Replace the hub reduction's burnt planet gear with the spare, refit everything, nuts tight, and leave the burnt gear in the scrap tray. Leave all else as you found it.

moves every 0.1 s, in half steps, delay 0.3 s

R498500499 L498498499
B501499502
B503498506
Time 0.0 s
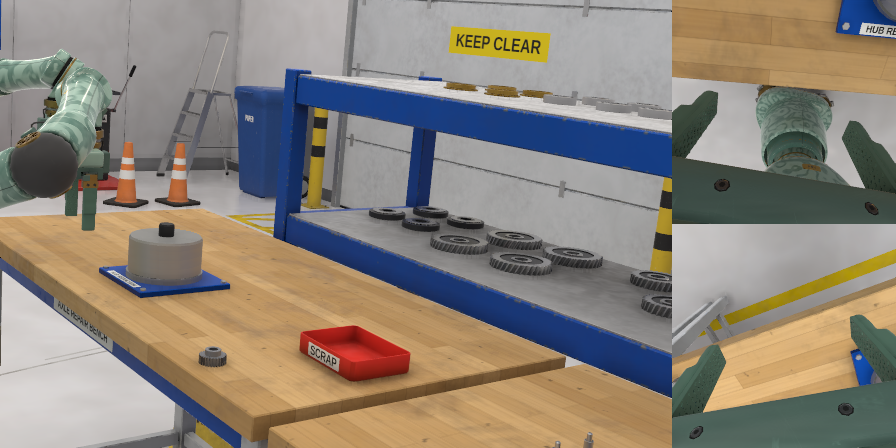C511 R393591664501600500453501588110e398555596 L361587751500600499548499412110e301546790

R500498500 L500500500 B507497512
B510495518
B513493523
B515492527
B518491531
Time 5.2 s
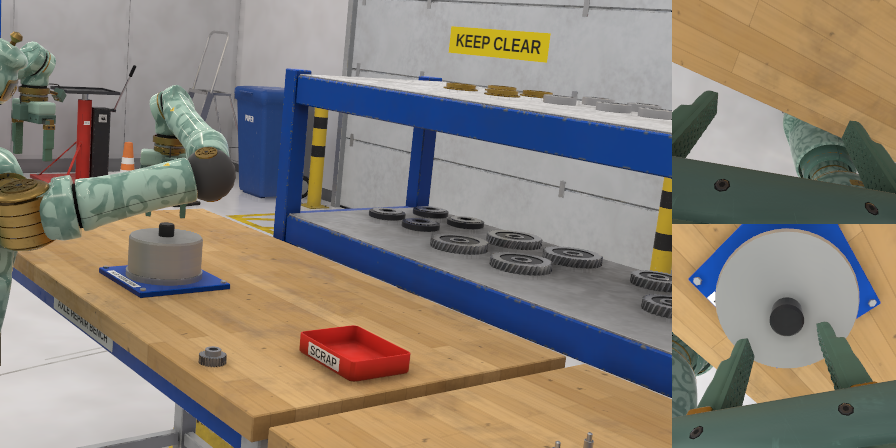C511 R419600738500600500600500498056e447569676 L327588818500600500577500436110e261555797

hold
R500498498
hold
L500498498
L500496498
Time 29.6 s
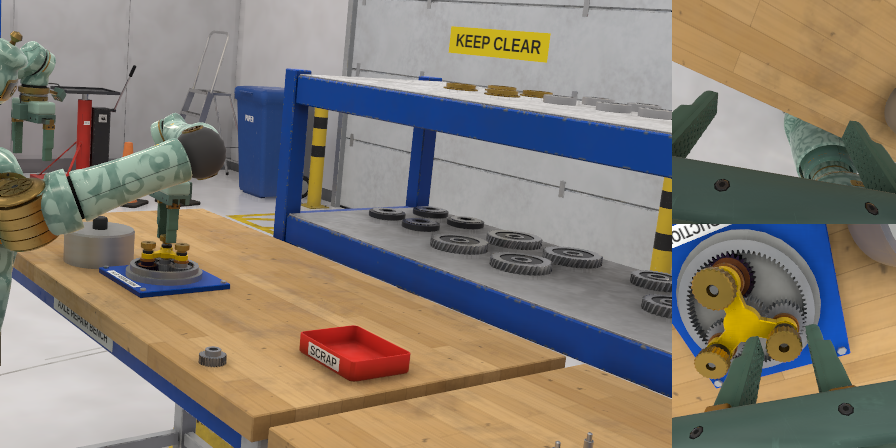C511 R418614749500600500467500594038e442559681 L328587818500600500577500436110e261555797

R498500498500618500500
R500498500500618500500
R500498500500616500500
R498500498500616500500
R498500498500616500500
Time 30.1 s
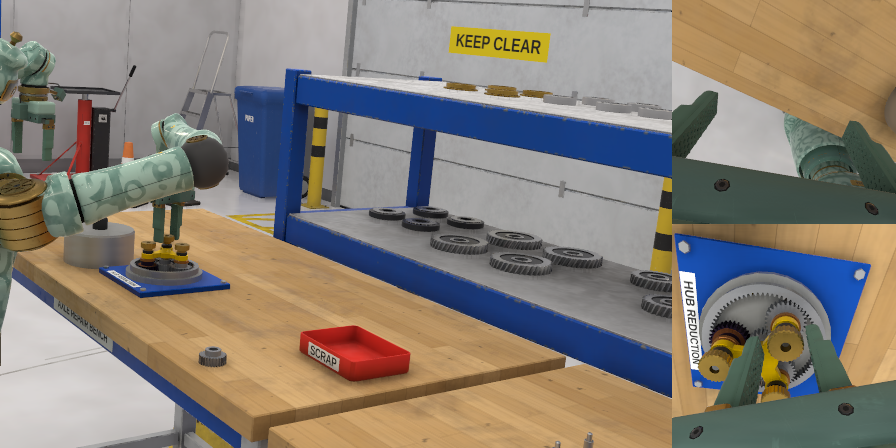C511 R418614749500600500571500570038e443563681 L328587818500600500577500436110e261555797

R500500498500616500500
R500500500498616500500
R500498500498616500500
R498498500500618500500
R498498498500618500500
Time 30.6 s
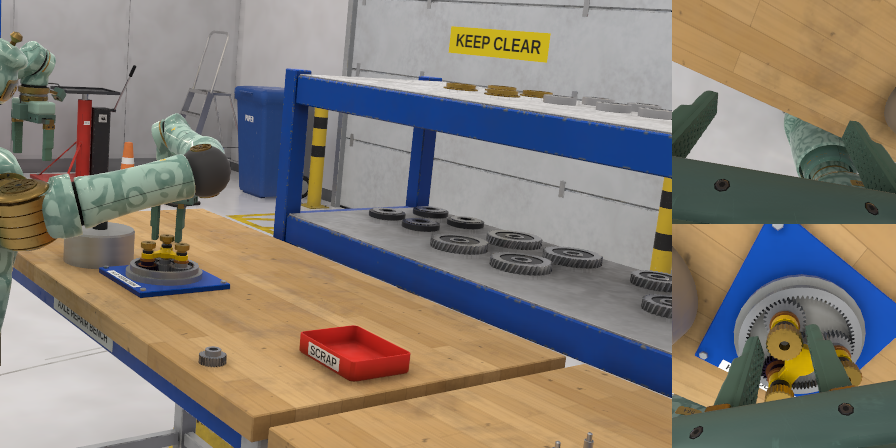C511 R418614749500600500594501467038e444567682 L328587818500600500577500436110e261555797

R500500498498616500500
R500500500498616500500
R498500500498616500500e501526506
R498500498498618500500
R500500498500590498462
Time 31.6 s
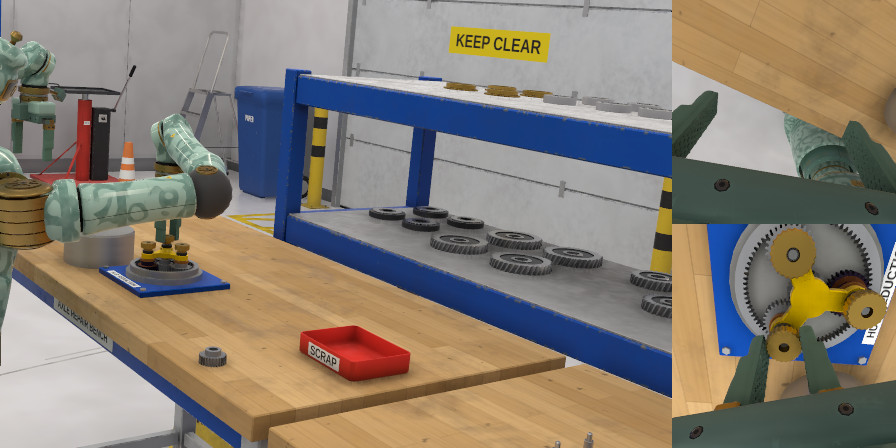C511 R418614749500600500440501420028e445576684 L328587818500600500577500436110e261554797

R498498498500394500500
R498498498500384500500
R498498498500382500500
R498498498502382500500
R498498498500384500500
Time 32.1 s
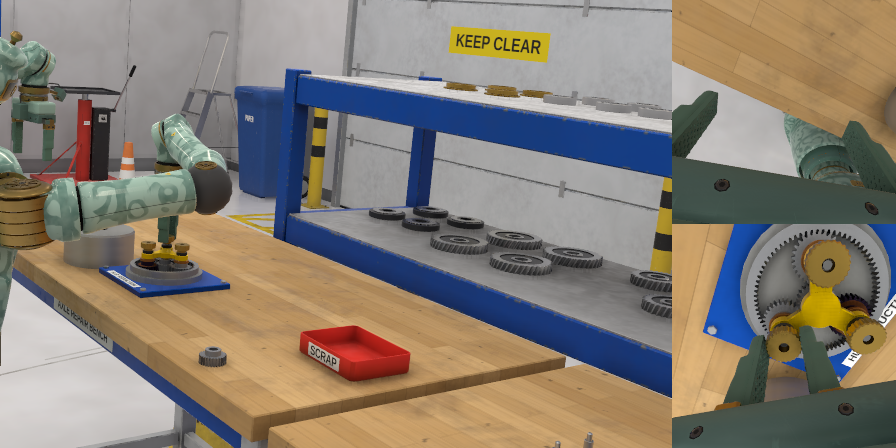C511 R418614749500600500507500400028e445572683 L328587818500600500577500436110e261554797

R498498498502382500500
R498498498502382500500
R498498498500384500500
R498496498500384500500
R498496498502382500500
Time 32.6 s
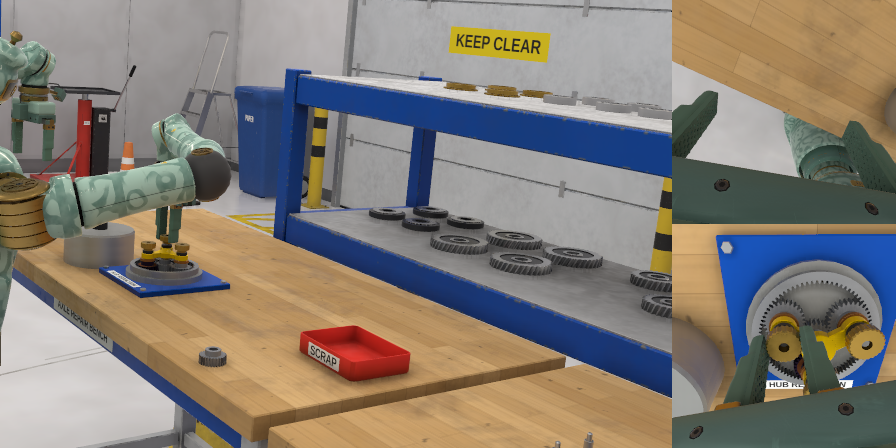C511 R418614749500600500588500453028e444566682 L328587818500600500577500436110e261554797

R498496498500382500500
R498496498500382500500
R498496498500382500500
R498496498500382500500
R498494498500384500500
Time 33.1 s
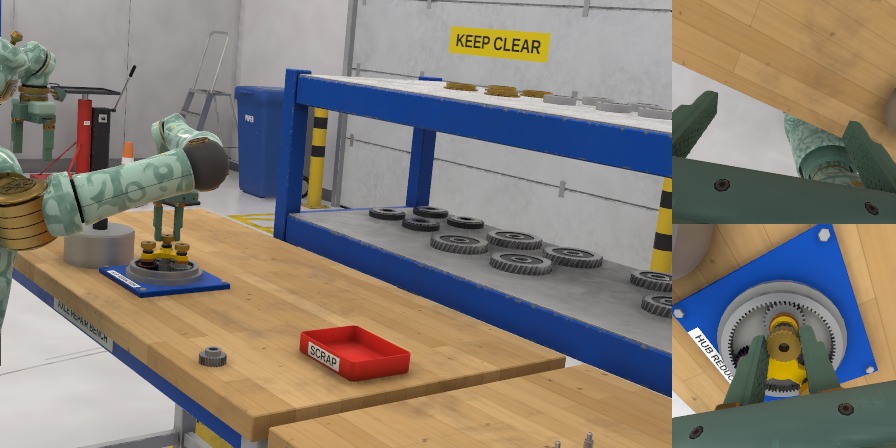C511 R418615749500600500574500567028e443562681 L328587818500600500577500436110e261554797

R498492498500384500500
R498492498500384500500
R498492498500384500500
R498496500500410500500
R498498500500456500500
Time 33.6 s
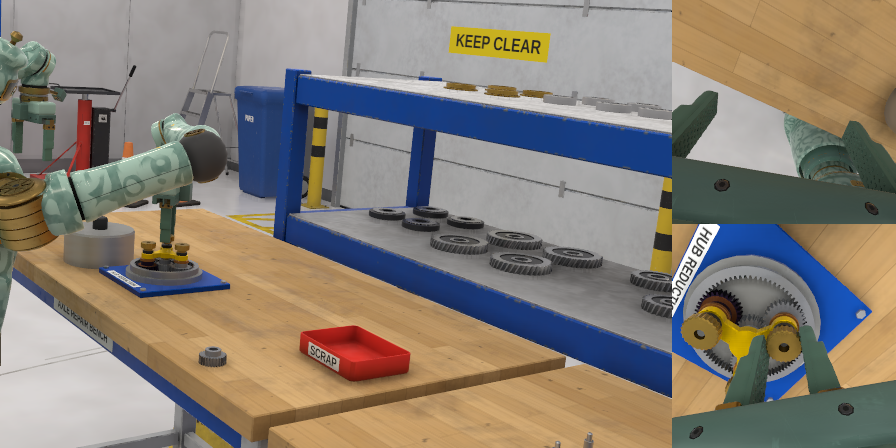C511 R418614749500600500471500596028e442558681 L328587818500600500577500436110e261554797

hold
hold
R498478500500530500500
R498462504500564500500
R496468520500586500500
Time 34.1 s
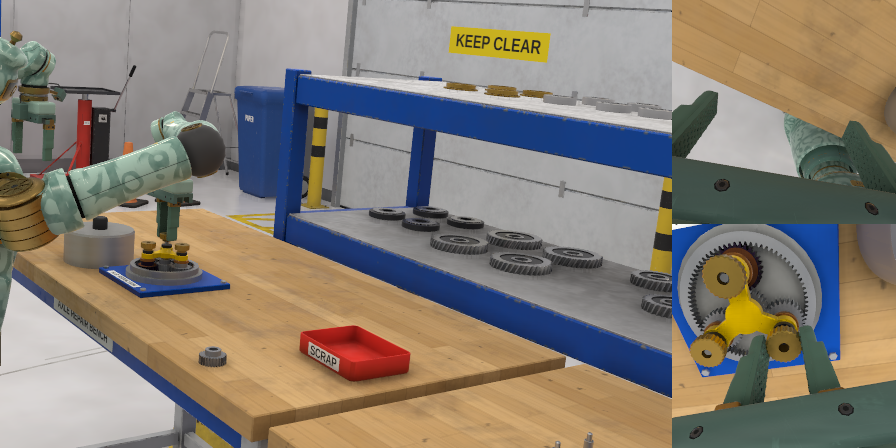C511 R418614749500600500435500576028e441557681 L328587818500600500577500436110e261554797

R494486540500602500500
R490514557500608500500e480526554
R486538569500608500500
R486556571500610500500
R487560565502608498500
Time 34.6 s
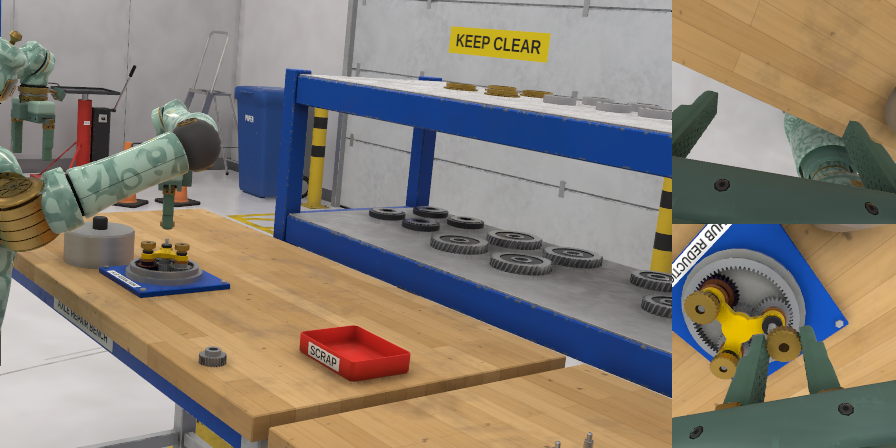C511 R417609757500600499513501599028e437557688 L328587818500600500577500436110e261554797

R490560557502608498500
R493556547502610498500
R494550536502610498500
R493540525500604500500
R496532514500580500500
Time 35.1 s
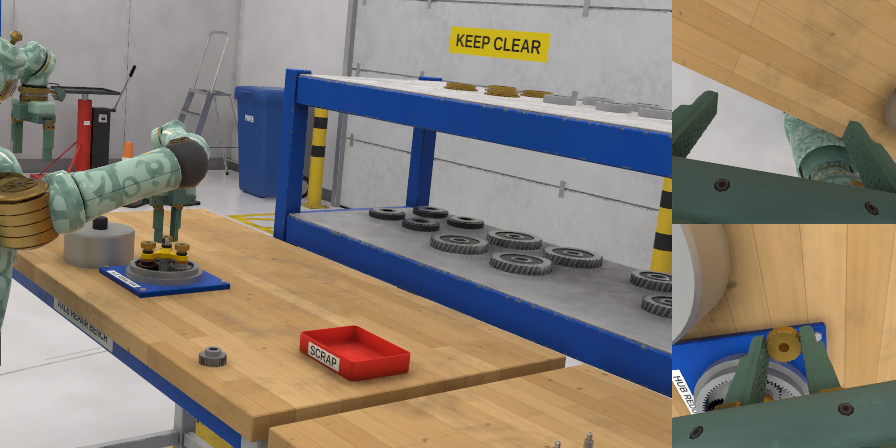C511 R414623773500600499588501548028e430570704 L328587818500600500577500436110e261554797

R500524504500552498500
R500510498502524500500
R500502498502508500500
hold
hold
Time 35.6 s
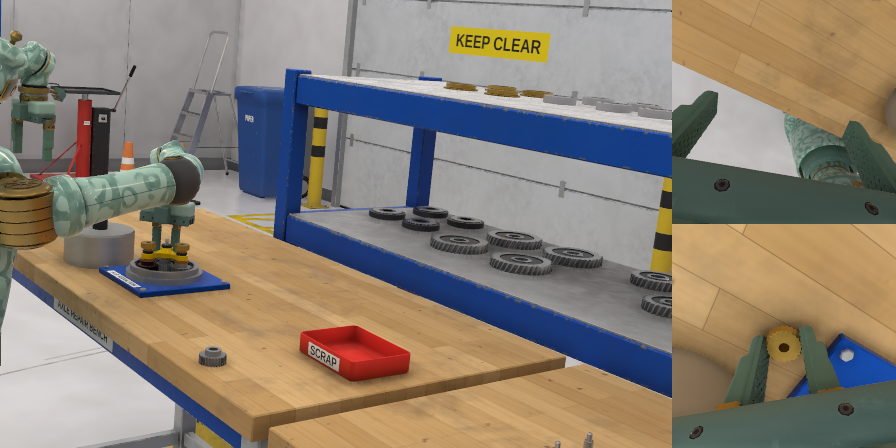C511 R413632778500600500597500477028e428576707 L328587818500600500577500436110e261554797

R498502498498498500512
hold
hold
hold
R500494500502504500500
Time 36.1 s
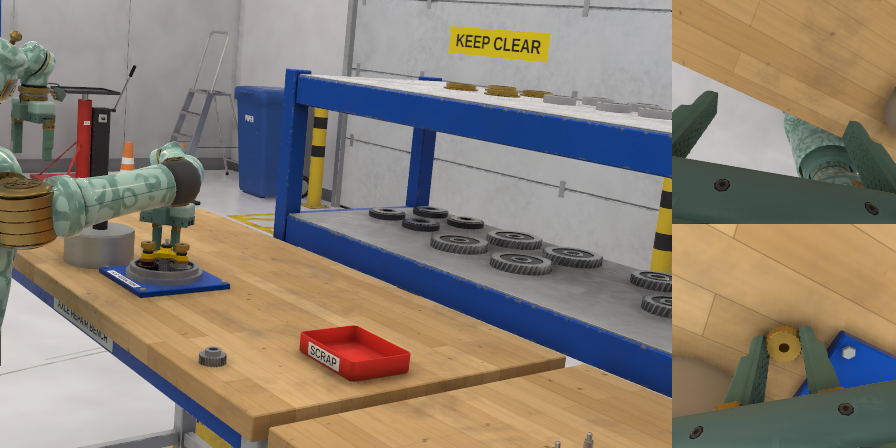C511 R413633778500600499597500476040e428576707 L328587818500600500577500436110e261554797

R500476500502526500500
R500454496500550500500
R498432482498572500500
R498418464498584500500
R498422443500588500500e533470457
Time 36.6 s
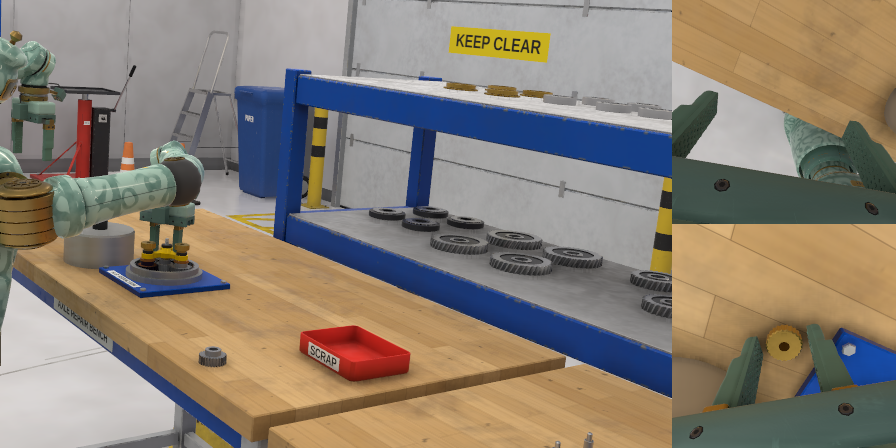C511 R413628778500600500590501457040e428574707 L328587818500600500577500436110e261554797

R496434425500592500500e545482442
R498448411498592500500
R496456405498592502500
R495470403498590502500
R497482401498592502500
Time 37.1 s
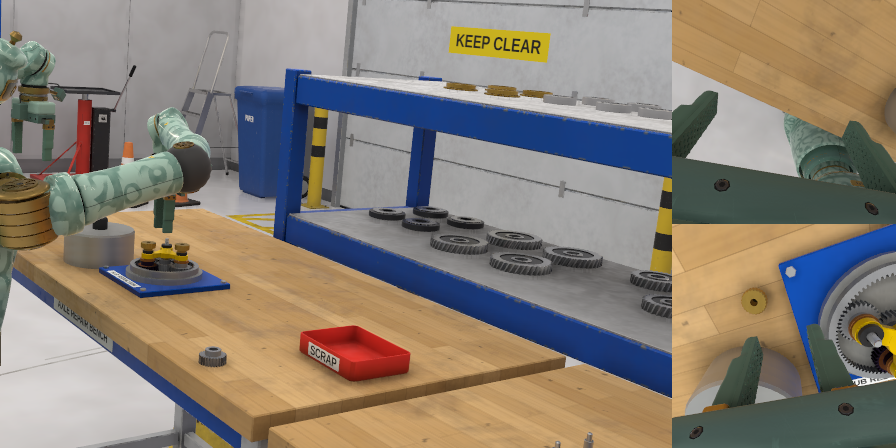C511 R413610764500600501536501407040e437566694 L328587818500600500577500436110e261555797

R496500407496592502500
R497518421496590502500
R497534449496592500500
R499544474498588500500
R497540490498568502500
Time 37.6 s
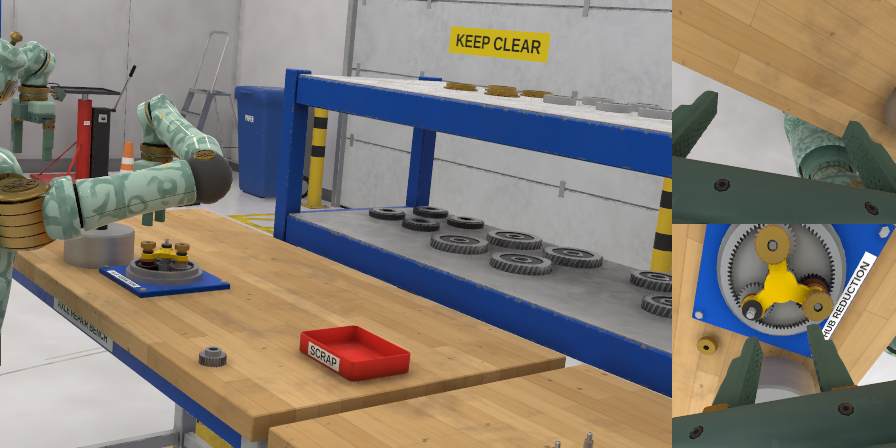C511 R412606738500600501452501412040e447571677 L328587818500600500577500436110e261555797

R498528496498546502500
R498512498498524500500
hold
R500500500
R500500500
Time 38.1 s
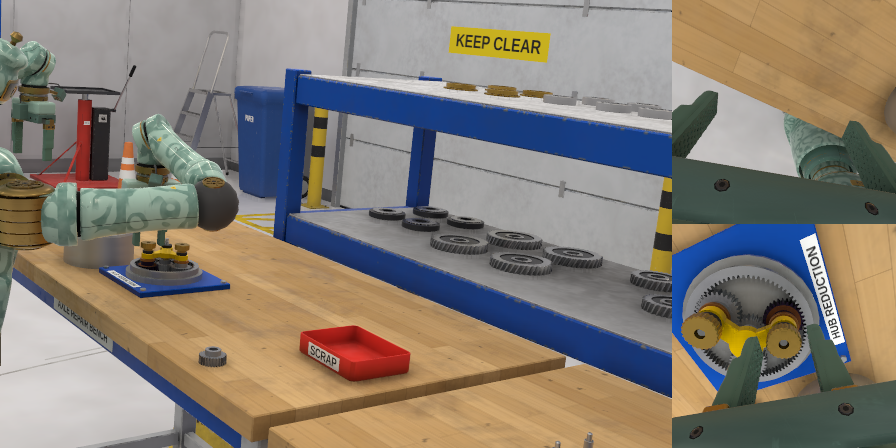C511 R412615733500600500409500459040e449580675 L328587818500600500577500436110e261555797

hold
hold
R498498498500500500460
hold
hold
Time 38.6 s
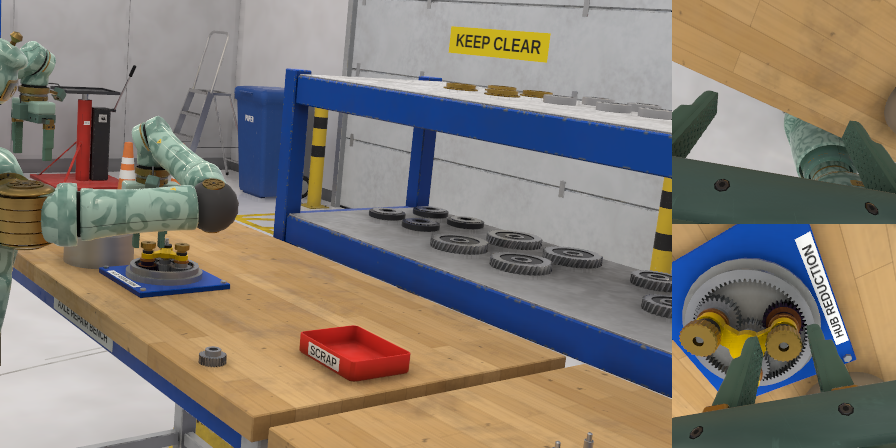C511 R412615733500600500409500459040e449580675 L328587818500600500577500436110e261555797

hold
R498498498502472500500
R498498498502424500500
R498498498500392500500
R498498498500382500500
R498498498502382500500
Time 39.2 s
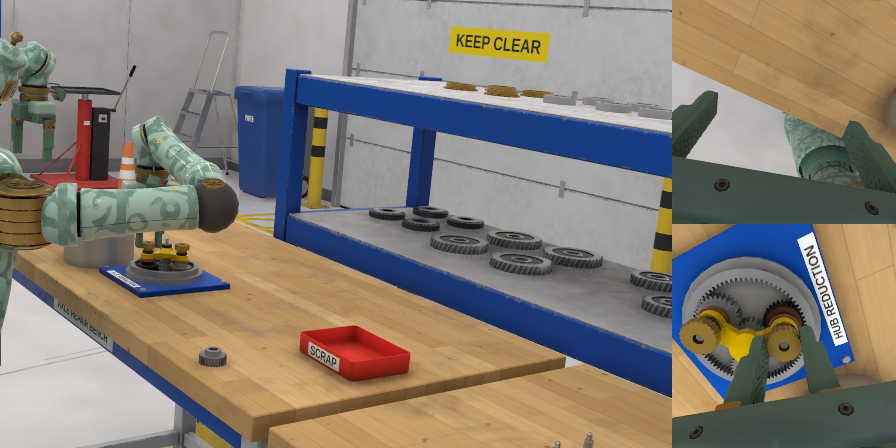C511 R412615733500600500416500445028e449578675 L328587818500600500577500436110e261555797

R498498498502382500500
R498498498502382500500
R498498498502382500500
R498498498502382500500
R498498498502384500500
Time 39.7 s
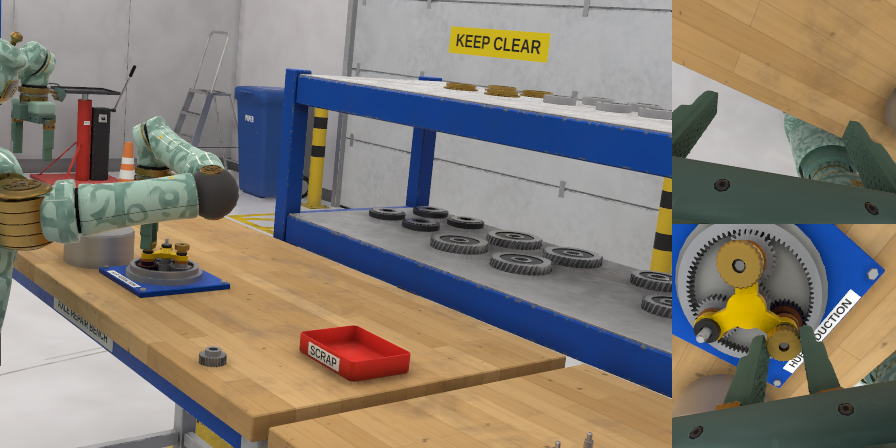C511 R412615733500600500523500403028e449572673 L328587818500600500577500436110e261555797

R498498498502382500500
R498498498502382500500
R498498498502382502500
R498498498500382502500
R498498498500382500500
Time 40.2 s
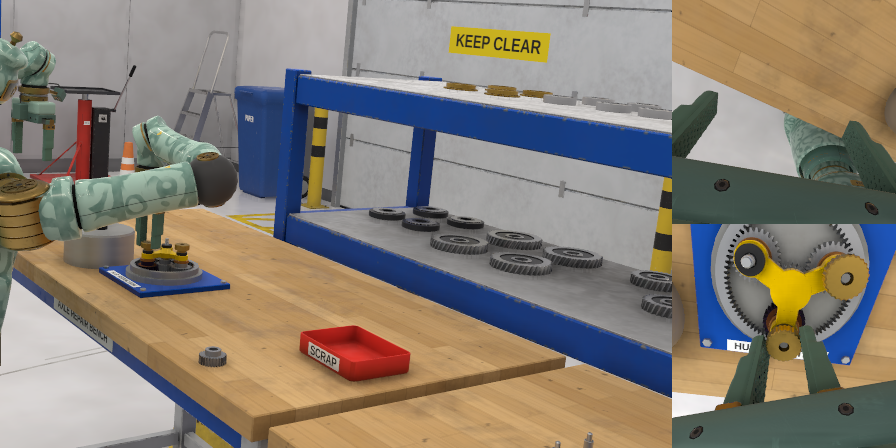C511 R411615733500600500597500478028e448566672 L328587818500600500577500436110e261555797

R498498498500382500500
R498498498500384500500
R498498498500384500500
R498498498500382500500
R498498498500382500500
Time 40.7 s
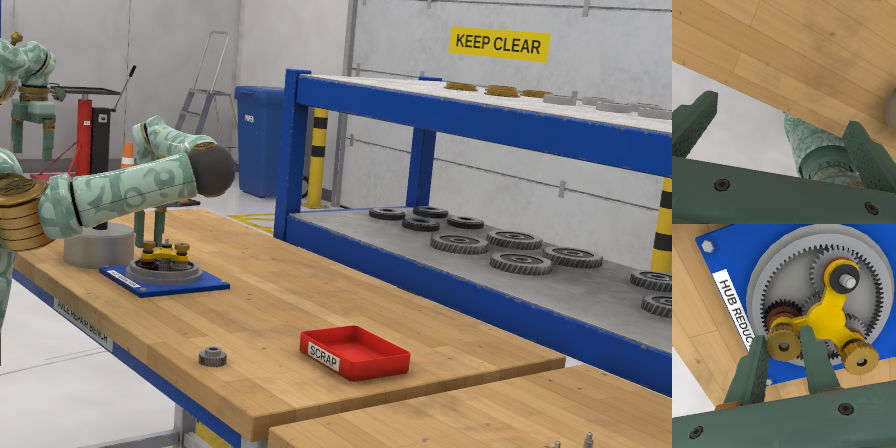C511 R411615733500600500570500571028e447562671 L328587818500600500577500436110e261555797

R498498498500384500500
R498498498500382500500
R498498498500382500500
R498498498500382500500
R498498498500408500500
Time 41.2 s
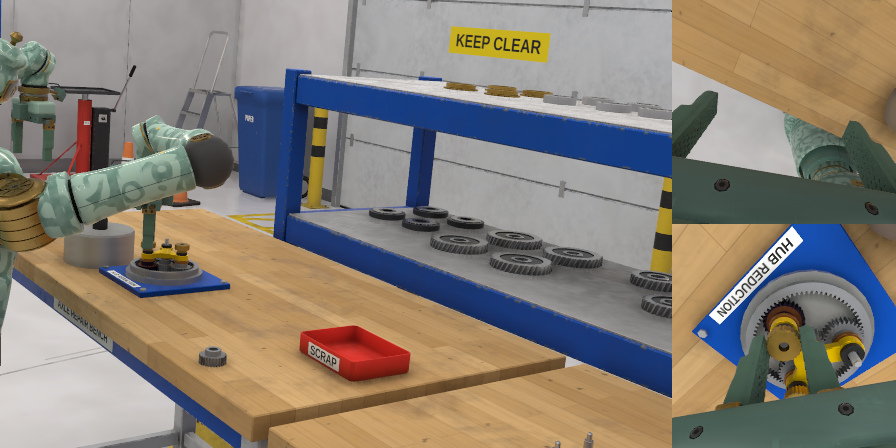C511 R411615733501600500467500594028e446559670 L328587818500600500577500436110e261555797

R498498498500456500500
R498498498500490500510
hold
hold
hold
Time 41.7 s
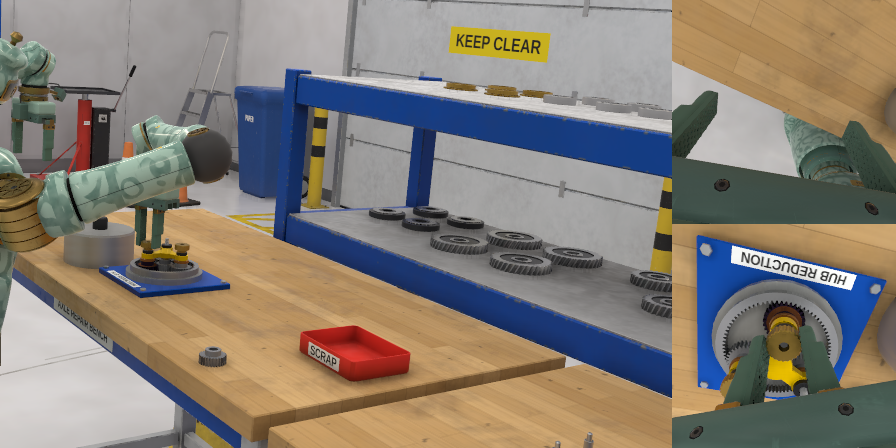C511 R411615733501600500411501546030e445557670 L328587818500600500577500436110e261555797

R500498500500526500500
R500498500500574500500
R500498498500606500500
R500500498500616500500
R498500500500618500500
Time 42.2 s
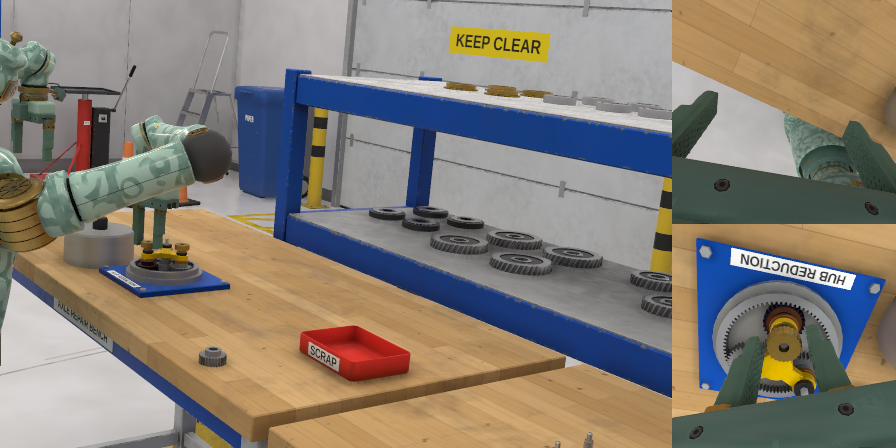C511 R411615733501600500426501567038e445558670 L328587818500600500577500436110e261555797

R498500500500618500500
R500498500500616500500
R500498498500616500500
R500500498500616500500
R498500498500616500500
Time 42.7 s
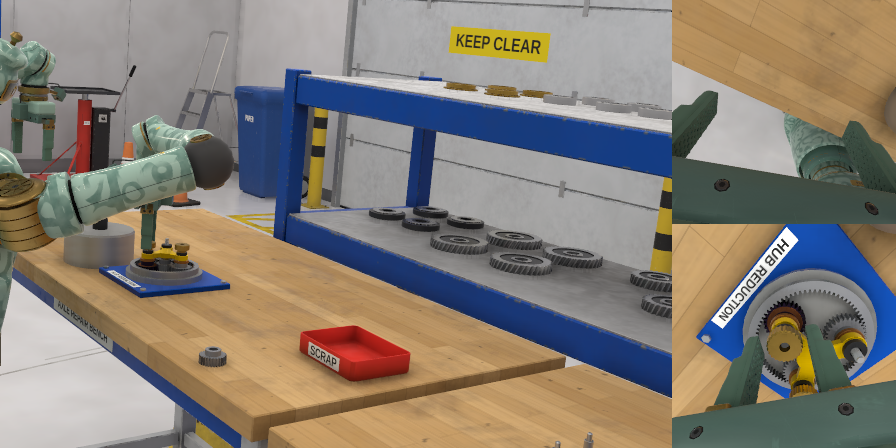C511 R411615733500600499529501596038e447561671 L328587818500600500577500436110e261555797

R498500500500616500500
R500498500500618500500
R500498500500618500500
R498500498498616500500
R498500498498616500500
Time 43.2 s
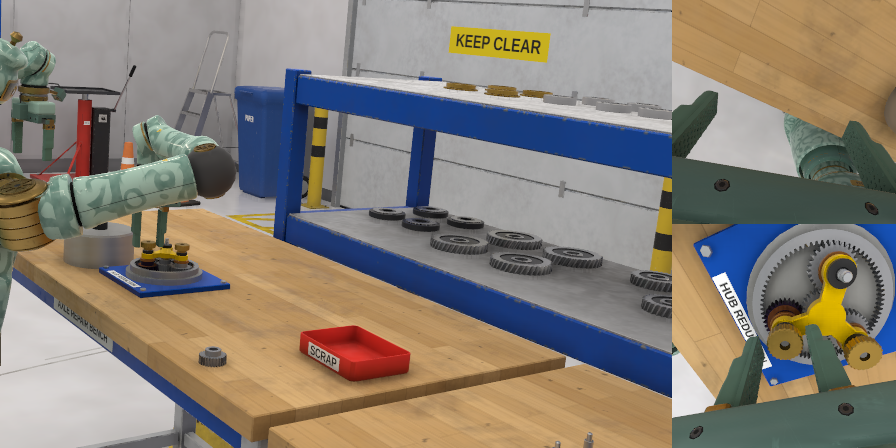C511 R411615733499600500596501527038e448565671 L328587818500600500577500436110e261555797

R500500500500616500500
R500500500500616498500
R500498498498618500500
R498498498498616500500
R500500498498616500500
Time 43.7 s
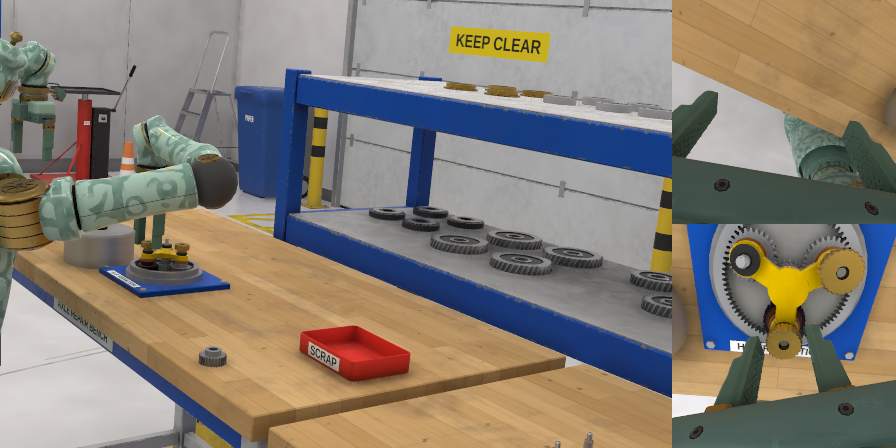C511 R411615733499600500566501425038e449570672 L328587818500600500577500436110e261555797

R500500500500618500500
R498500500500616500500
R498500498498590500462
R498500498498542500500
R498498498
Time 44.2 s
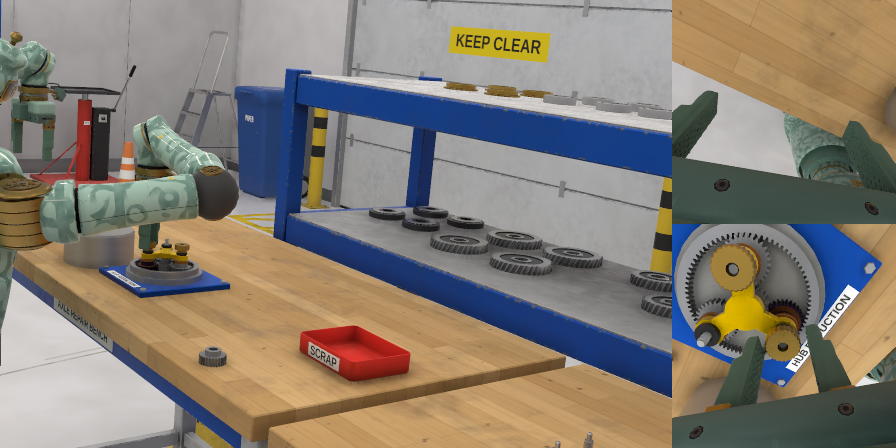C511 R412615733500600501461500408038e449576674 L328587818500600500577500436110e261555797

hold
R498498498500472500500
R498498498500424500500
R498498498500392500500
R498498498500382500500
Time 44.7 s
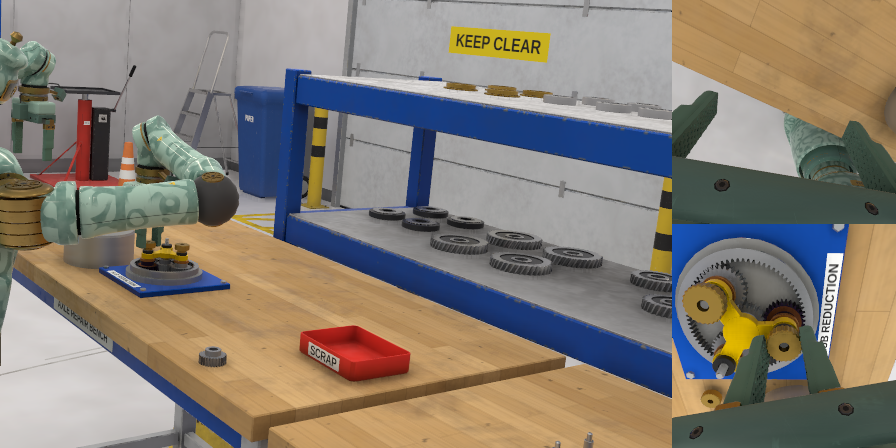C511 R412615733500600500438500422028e449576674 L328587818500600500577500436110e261555797

R498498498502384500500
R498498498502384500500
R498498498502382500500
R498498498502382500500
R498498498502380500500
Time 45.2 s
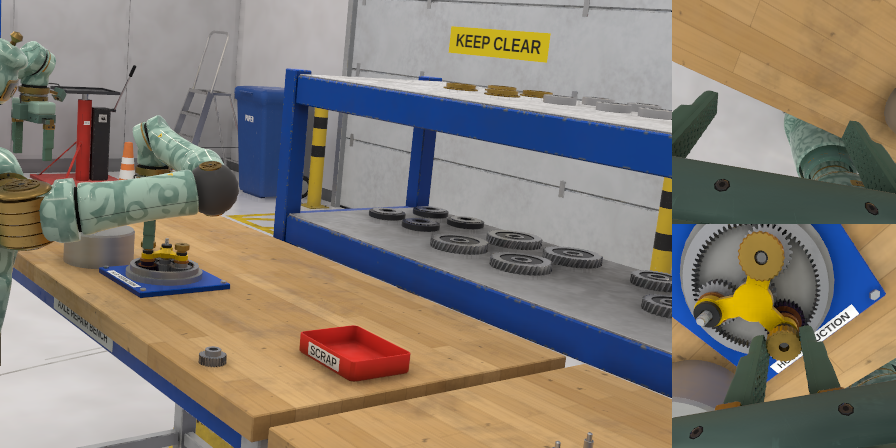C511 R412615733500600500533500406028e449570673 L328587818500600500577500436110e261555797

R498498498502380502500
R498498498500380502500
R498498496500382500500
R498498496500382502500
R498498496500384502500
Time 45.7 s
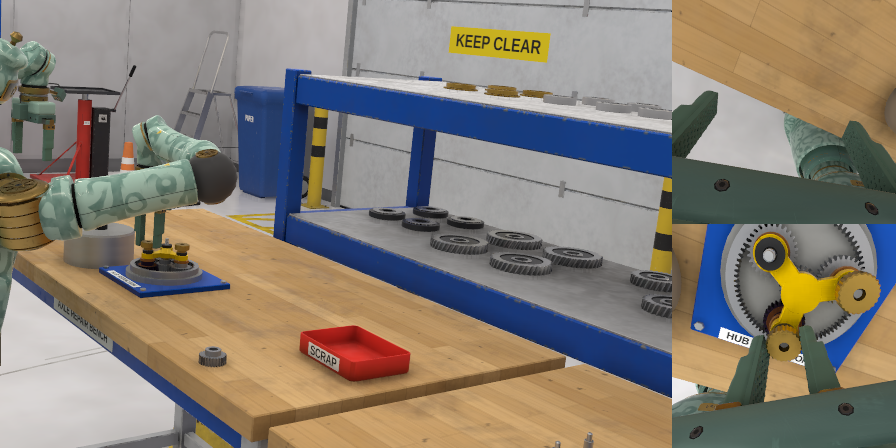C511 R411615733500600500599500489028e448565672 L328587818500600500577500436110e261555797

R498498498500382500500
R498498498500382500500
R498498498500382500500
R498498498500382500500
R498498498500384500500
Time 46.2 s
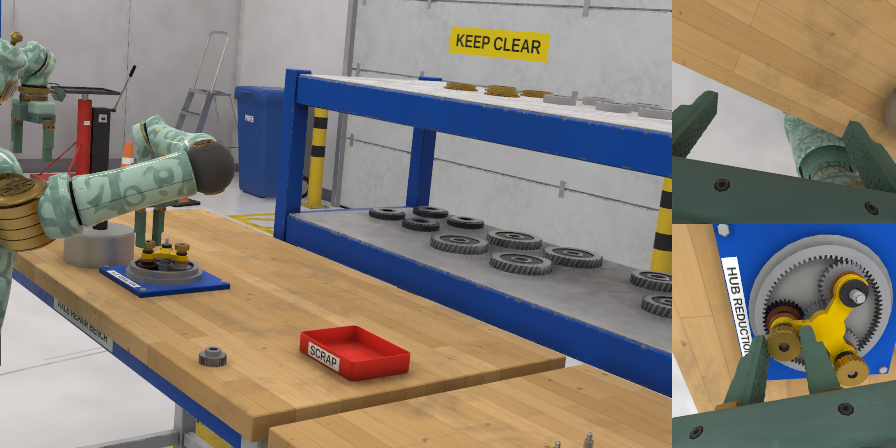C511 R411615733500600500553500585028e447561671 L328587818500600500577500436110e261555797

R498496498500382500500
R498496498500384500500
R498496498500384500500
R498496498500410500500
R498496498500456500500
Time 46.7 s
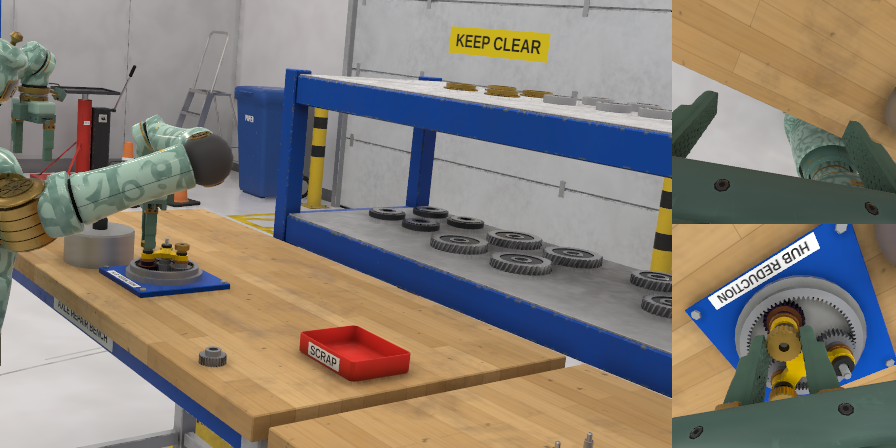C511 R411615733501600500437501578028e446558670 L328587818500600500577500436110e261555797

hold
hold
R498498498500500500510
hold
hold
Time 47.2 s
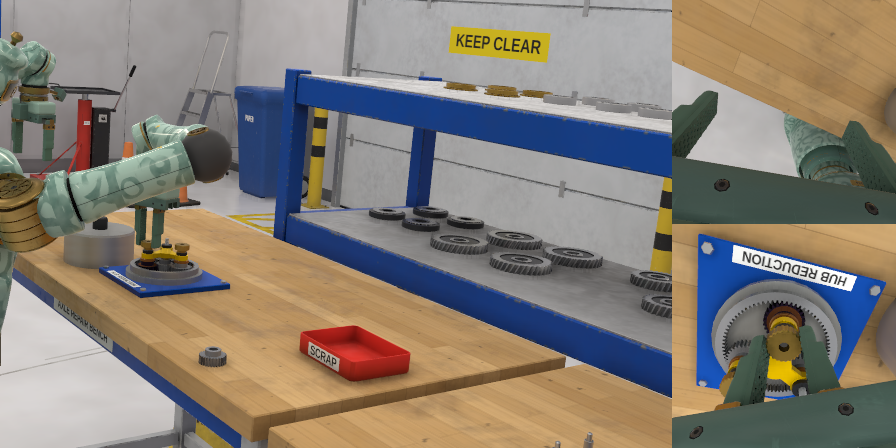C511 R411615733501600500411501546028e445557670 L328587818500600500577500436110e261555797

R500498500
R500498500500510500500
R500498500500550500500
R500500498500594500500
R500500498500614500500
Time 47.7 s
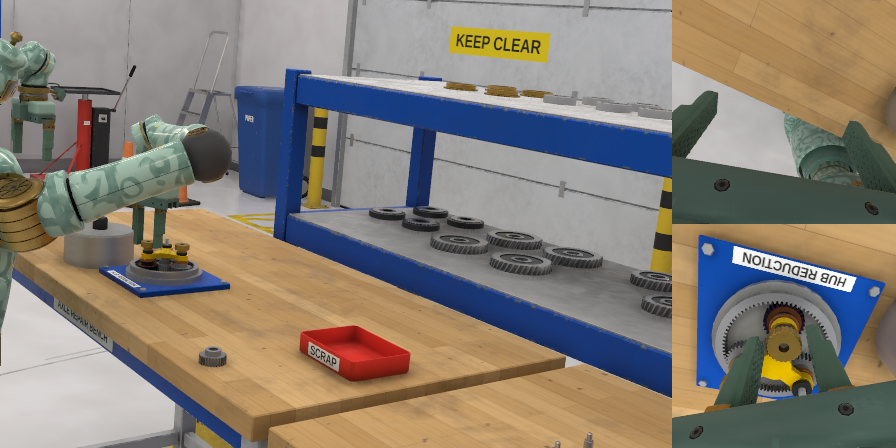C511 R411614733501600500412501548038e445557670 L328587818500600500577500436110e261555797

R498500498500616500500
R498498500500618500500
R500498500500616500500
R500500500500616500500
R500500498500618500500
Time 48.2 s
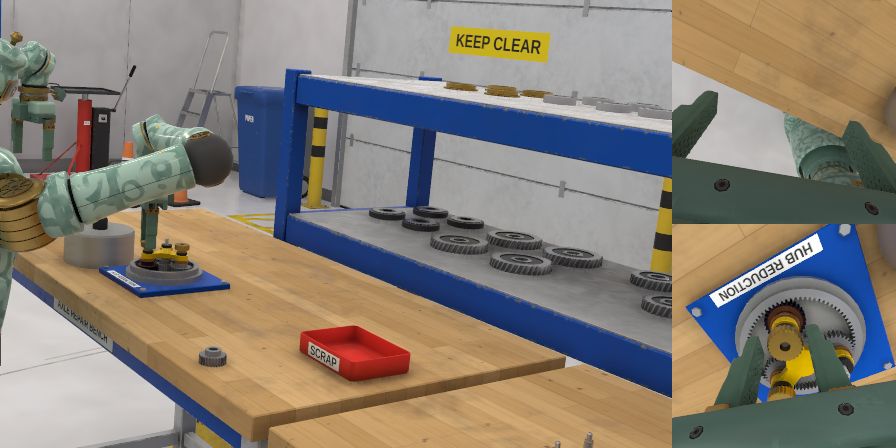C511 R411615733500600499484501599038e446560671 L328587818500600500577500436110e261555797

R498498498500618500500
R498500500500616500500
R500500500500616500500
R500500498500616500500
R500498498500618500500
